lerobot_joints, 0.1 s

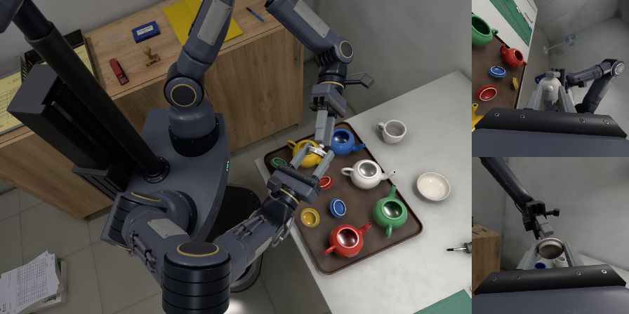R joints 9 45 16 127 -62 -64 157, 445 41 221, 45 89 10, 84 -46 28, 52. L joints 16 32 10 101 52 70 117, 454 72 233, -4 -96 -27, -43 -23 87, 32. Torso joints 476. Camera 443 -362 941, -24 44 -87, 97 20 -16
{"right_j1.pos": 9.1, "right_j2.pos": 44.6, "right_j3.pos": 16.3, "right_j4.pos": 127.1, "right_j5.pos": -62.0, "right_j6.pos": -63.6, "right_j7.pos": 157.1, "right_grip.pos": 47, "left_j1.pos": 16.2, "left_j2.pos": 32.2, "left_j3.pos": 9.7, "left_j4.pos": 101.4, "left_j5.pos": 51.8, "left_j6.pos": 70.4, "left_j7.pos": 116.5, "left_grip.pos": 29, "t1.pos": 476.4}

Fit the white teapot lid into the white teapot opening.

{"right_j1.pos": 9.1, "right_j2.pos": 44.6, "right_j3.pos": 16.3, "right_j4.pos": 127.1, "right_j5.pos": -62.0, "right_j6.pos": -63.6, "right_j7.pos": 157.1, "right_grip.pos": 39, "left_j1.pos": 15.4, "left_j2.pos": 32.7, "left_j3.pos": 10.1, "left_j4.pos": 102.0, "left_j5.pos": 52.5, "left_j6.pos": 68.8, "left_j7.pos": 116.1, "left_grip.pos": 29, "t1.pos": 476.4}
